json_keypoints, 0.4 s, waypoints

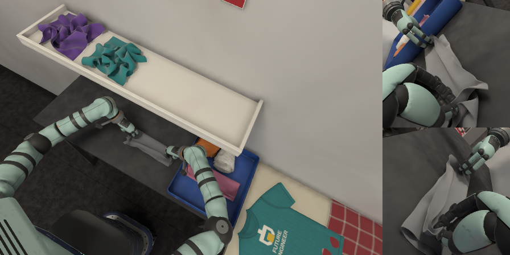R 558 -85 831, 0 5 -100, 10 99 5, 0, tips 13 39 102, 20 46 104, 4 43 104. L 558 141 831, 0 -5 -100, -9 99 -5, 0, tips 14 -37 102, 18 -48 104, 4 -48 104. Base. Camera 268 -220 1776, 45 11 -89, 46 -88 12
{"right": {"points": [558.3, -91.6, 950.4, 557.2, -95.0, 830.0, 559.2, -75.2, 831.1], "thumb": [13.1, 39.2, 101.6], "index": [20.0, 45.7, 104.4], "middle": [3.7, 43.3, 103.5]}, "left": {"points": [557.2, 146.8, 950.9, 556.7, 150.5, 830.5, 558.4, 130.7, 831.6], "thumb": [14.1, -37.2, 101.8], "index": [18.0, -48.0, 104.3], "middle": [3.5, -47.6, 103.7]}, "base": [0.0, 0.0, 0.000]}

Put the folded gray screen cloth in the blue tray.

{"right": {"points": [557.3, -92.0, 944.7, 556.4, -95.6, 824.3, 558.4, -75.7, 825.3], "thumb": [13.0, 30.0, 104.7], "index": [18.9, 49.7, 105.7], "middle": [3.6, 49.2, 105.5]}, "left": {"points": [557.4, 147.0, 945.1, 556.9, 150.8, 824.8, 558.7, 130.9, 825.8], "thumb": [15.1, -50.1, 95.7], "index": [17.0, -36.1, 99.3], "middle": [3.7, -44.3, 102.2]}, "base": [0.0, 0.2, 0.000]}
